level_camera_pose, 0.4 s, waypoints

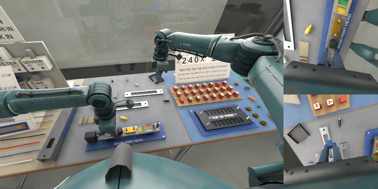R 89 369 491, 0 100 0, 15 0 -99, 14. L -120 434 224, -1 100 0, 15 0 -99, 19. Base. Head -8 45. Camera 1303, 0 71 71, 100 0 0
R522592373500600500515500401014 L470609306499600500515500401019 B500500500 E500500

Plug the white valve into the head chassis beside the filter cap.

R522592373500600500515500401000 L470609306499600500515500401000
